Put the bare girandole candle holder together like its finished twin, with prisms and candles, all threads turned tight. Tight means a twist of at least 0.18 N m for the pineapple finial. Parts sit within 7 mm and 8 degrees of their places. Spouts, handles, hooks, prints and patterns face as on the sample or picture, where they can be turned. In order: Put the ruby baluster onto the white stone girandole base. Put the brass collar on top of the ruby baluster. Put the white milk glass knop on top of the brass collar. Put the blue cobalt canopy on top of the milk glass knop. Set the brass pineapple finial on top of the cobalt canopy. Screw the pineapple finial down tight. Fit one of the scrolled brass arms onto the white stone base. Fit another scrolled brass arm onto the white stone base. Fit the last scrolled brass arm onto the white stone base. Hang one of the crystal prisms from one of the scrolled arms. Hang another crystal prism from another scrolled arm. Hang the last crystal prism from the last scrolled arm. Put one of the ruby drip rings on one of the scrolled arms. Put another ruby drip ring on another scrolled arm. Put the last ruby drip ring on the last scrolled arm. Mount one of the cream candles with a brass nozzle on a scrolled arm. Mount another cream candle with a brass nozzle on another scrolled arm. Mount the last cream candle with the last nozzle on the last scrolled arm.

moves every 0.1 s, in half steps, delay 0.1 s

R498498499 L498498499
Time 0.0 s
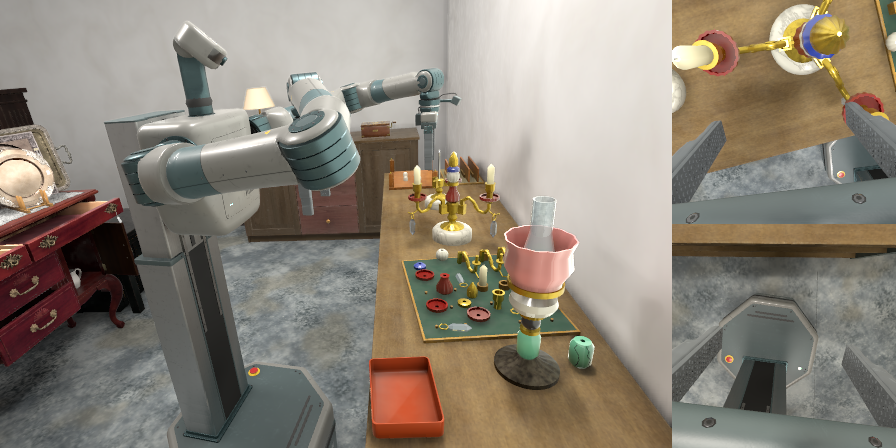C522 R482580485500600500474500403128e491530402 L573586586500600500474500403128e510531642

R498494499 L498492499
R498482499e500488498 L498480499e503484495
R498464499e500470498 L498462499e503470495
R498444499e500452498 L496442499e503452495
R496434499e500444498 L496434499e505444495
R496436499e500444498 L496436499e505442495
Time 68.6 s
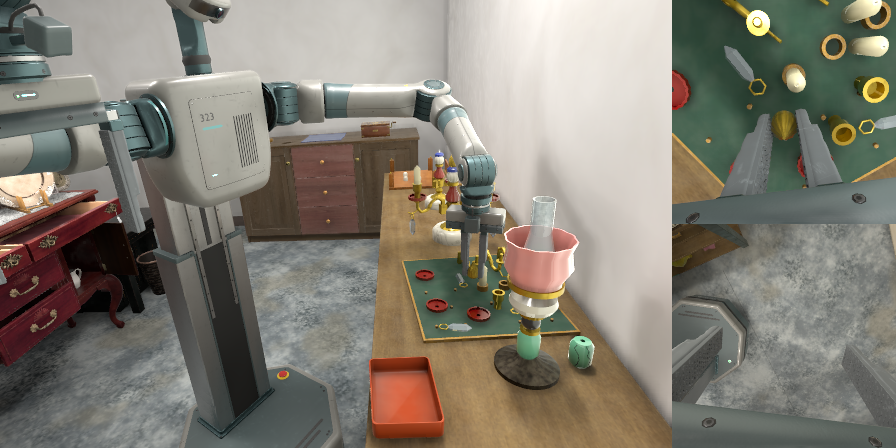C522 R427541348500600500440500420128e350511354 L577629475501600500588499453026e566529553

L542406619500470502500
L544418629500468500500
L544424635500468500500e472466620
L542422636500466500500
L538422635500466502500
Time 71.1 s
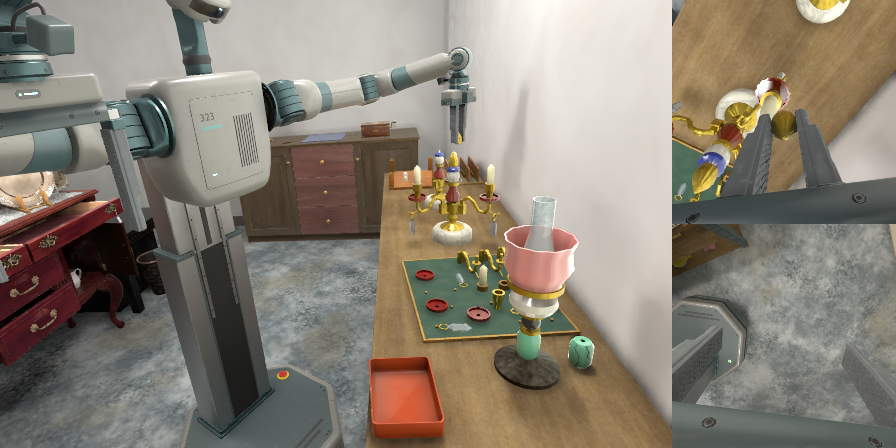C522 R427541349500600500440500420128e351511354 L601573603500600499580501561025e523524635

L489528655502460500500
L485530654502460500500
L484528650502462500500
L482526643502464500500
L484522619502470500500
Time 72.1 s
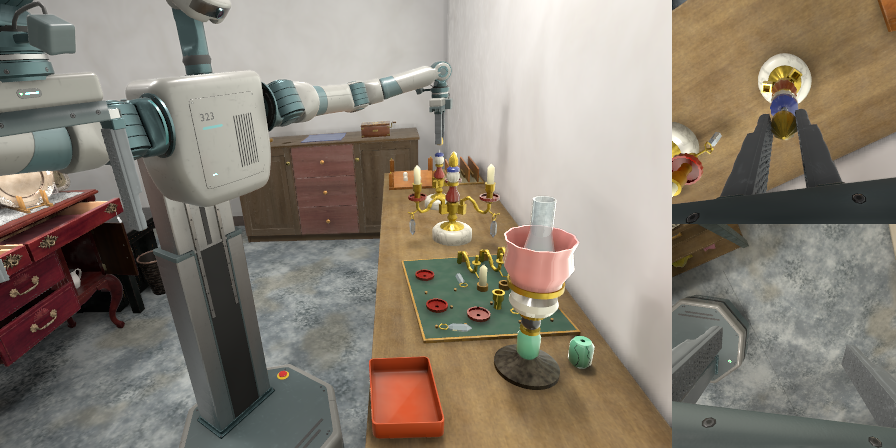C522 R427541349500600500440500420128e351511354 L597583652500600500546500589025e514530642

hold
hold
hold
hold
L495494497
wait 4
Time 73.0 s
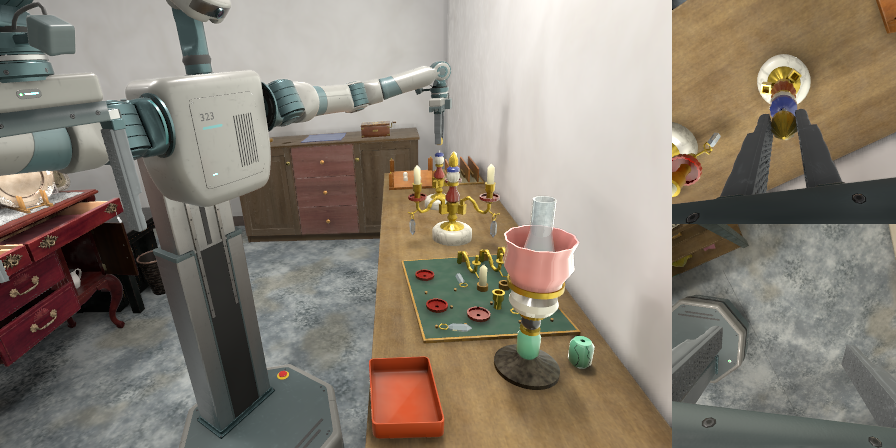C522 R427541349500600500440500420128e351511354 L597583652500600500546500589025e513530642

L498510499
L498524499500498500500
L496530501
L496528501
L496522501
L498516499
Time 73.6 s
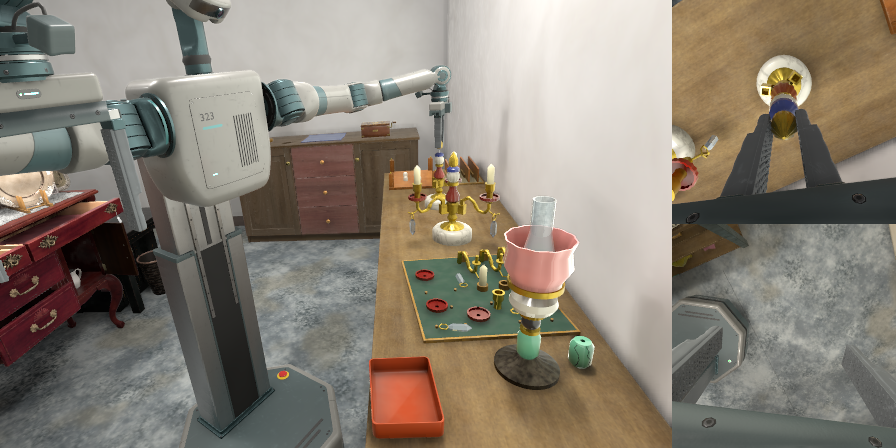C522 R427541349500600500440500420128e351511354 L597587652500600500545500589025e513531642

L498512499
L498508499
hold
hold
hold
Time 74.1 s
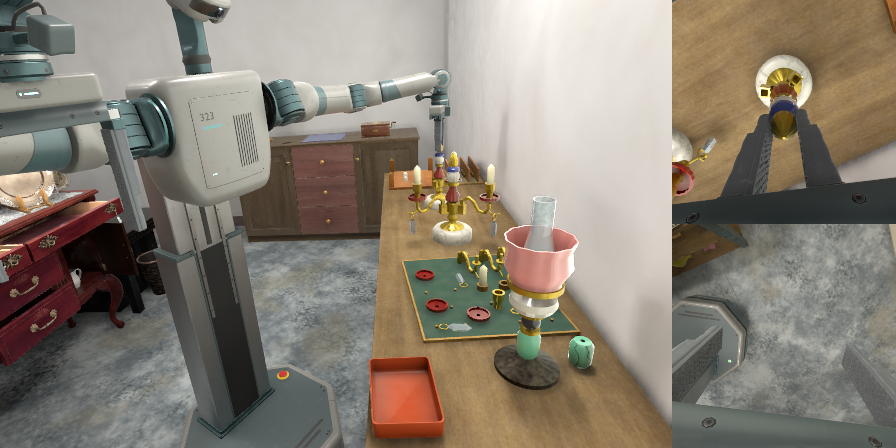C522 R427541349500600500440500420128e351511354 L597589652500600500545500589025e513531642

hold
L496500501500508500500
L496500501500544500500
L496500501500588500500
L496500499500624500500e502500500
L496500499500642500500
L496500499500648500500
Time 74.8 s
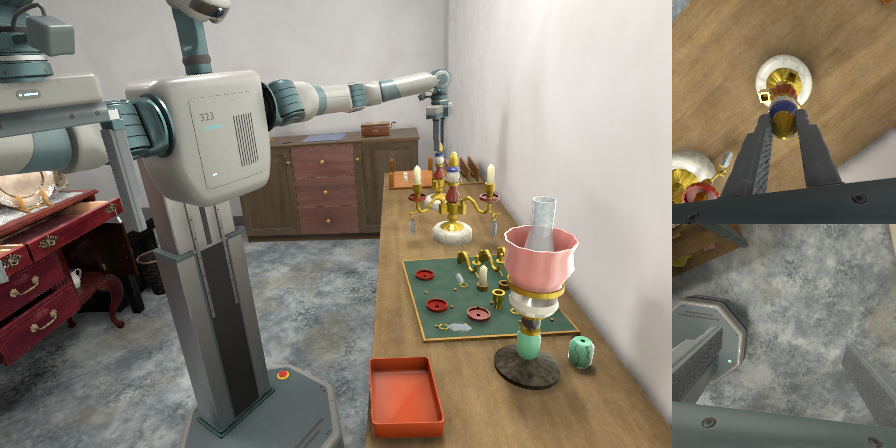C522 R427541349500600500440500420128e351511354 L597589652500600500572500569025e513530642

L496500499500650500500
L496500499500652500500e502498500
L496500499500652500500
L496500499500652500500
L496500499500652500500e502498500
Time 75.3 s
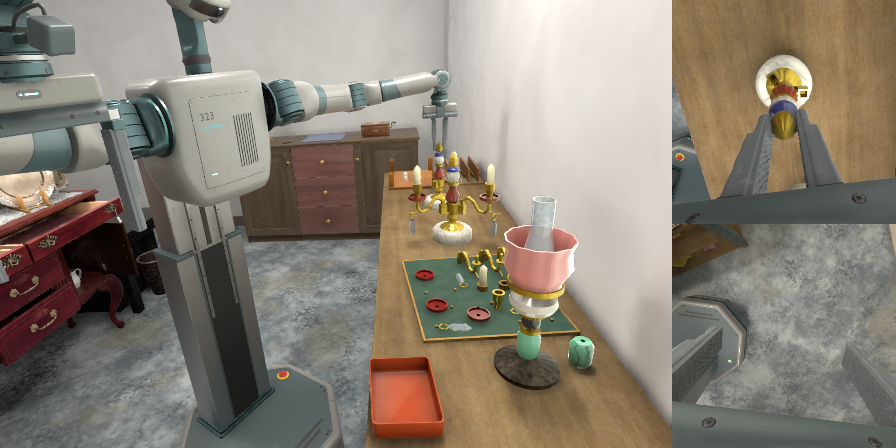C522 R427541349500600500440500420128e351511354 L597589652500600500598500479025e513530642

L496500499500652500500
L496500499500654500500
L496500499500652500500e502500500
L496500499500652500500
L496500499500652500500
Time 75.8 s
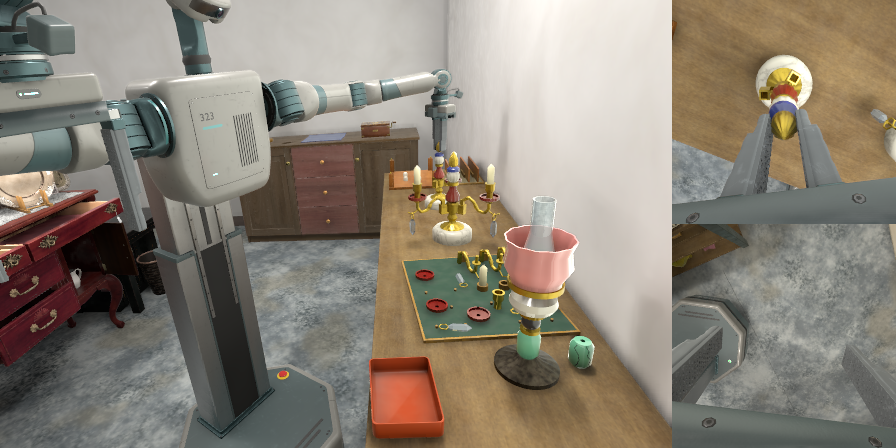C522 R427541349500600500440500420128e351511354 L597589652500600500535500406025e513529642

L496500499500652500500
L496500499500652500500e500500500
L496500499500652500500
L496500501498652500500
L496498501498654500500
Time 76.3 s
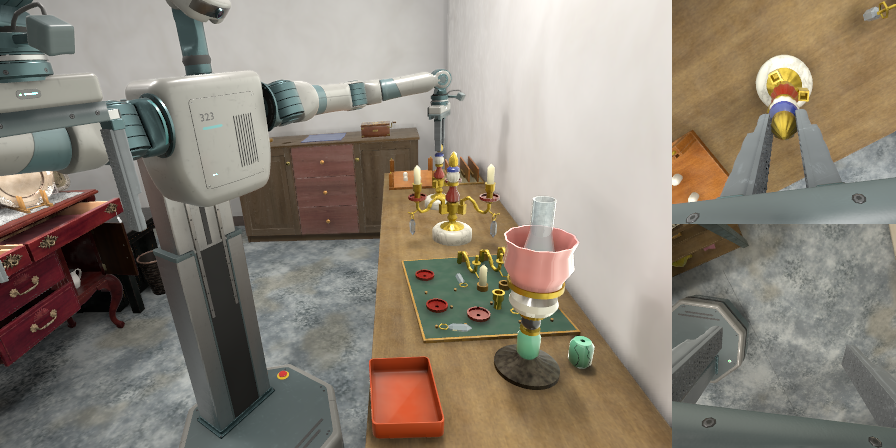C522 R427541349500600500440500420128e351511354 L597590652500600500441500419025e513529642

L496498501500654500500e502498500
L496498501500652500500
L496498501500650500500
L496498501500650500500e504500499
L496498501500650500500
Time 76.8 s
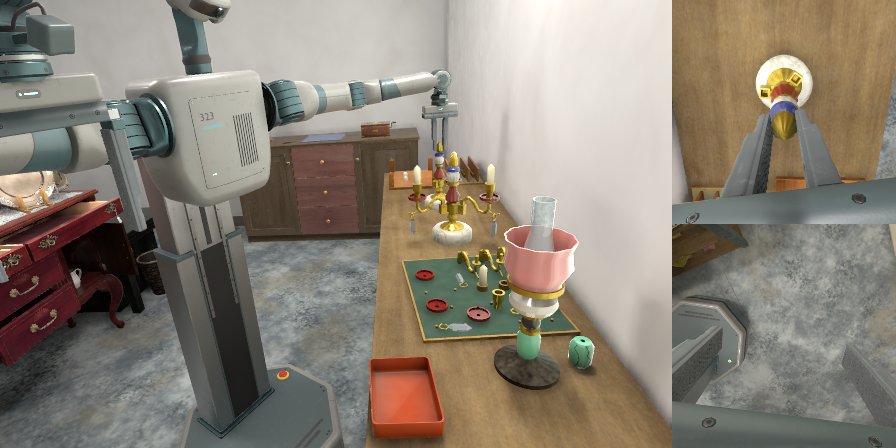C522 R427541349500600500440500420128e351511354 L597590652500600500400500497025e512528642

L496498501500652500500
L496498501500652500500
L496498501500644500500e504498499
L496498501500606500500
L496498501500564500500
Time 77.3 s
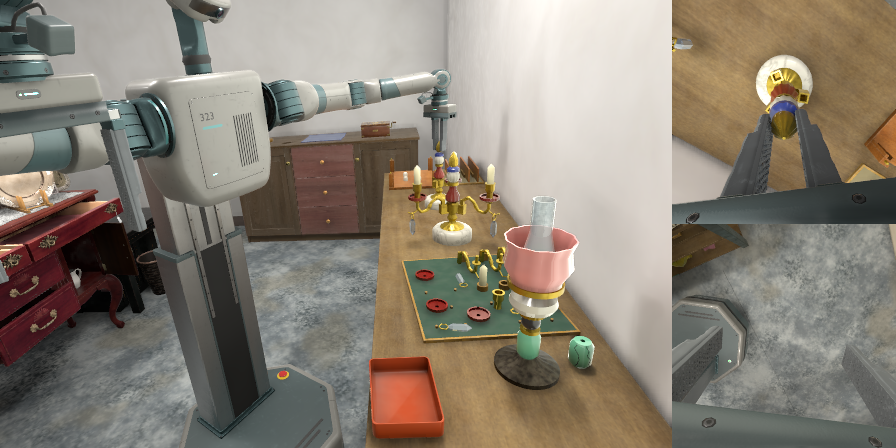C522 R427541349500600500440500420128e351511354 L597590652500600500451500587025e512528643

hold
hold
hold
hold
L496498501500500500510
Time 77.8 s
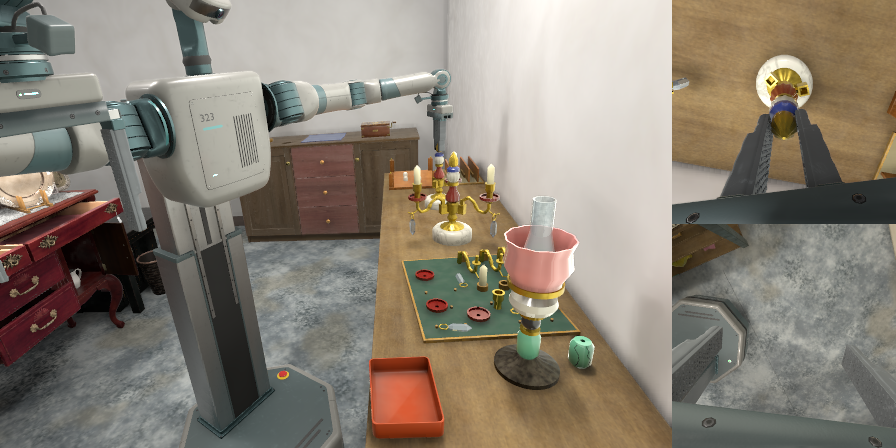C522 R427541349500600500440500420128e351511354 L597590652500600500477500597025e512528643

L498498500500500500508
hold
L498498499
L498498499500492500500
L498498499500454500500
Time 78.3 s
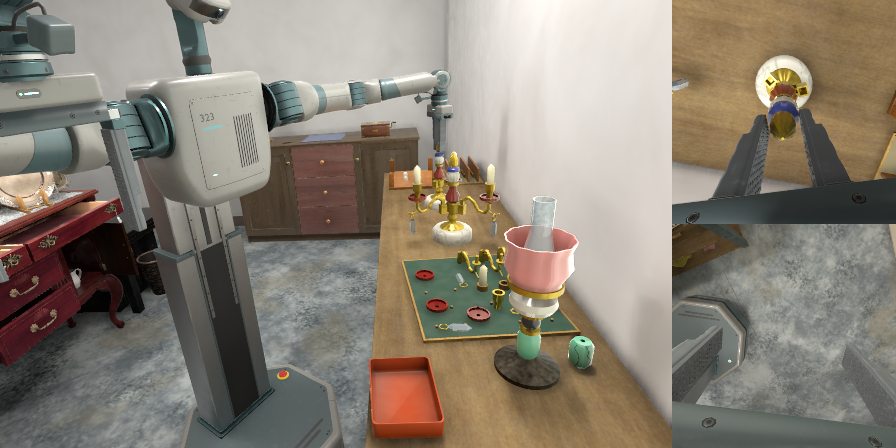C522 R427541349500600500440500420128e351511354 L597590652500600500477500597033e512528642

L498498499500408500500
L498496499500370500500e501506498
L498496500500352500500
L498496500500346500500
L498498500500344500500
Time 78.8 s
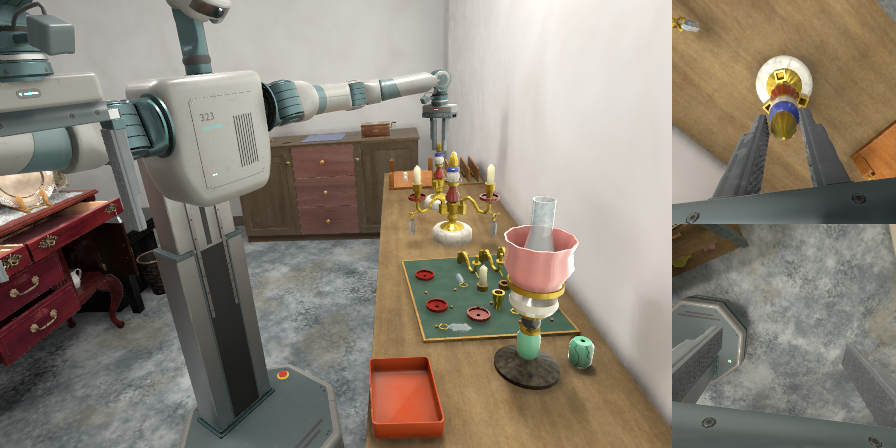C522 R427541349500600500440500420128e351511354 L597590652500600500422500563033e512529642

L498498499500342500500
L498498499500342500500e501506498
Re504502499 L496498499500342500500
L496498501500342500500
L496498501500342500500
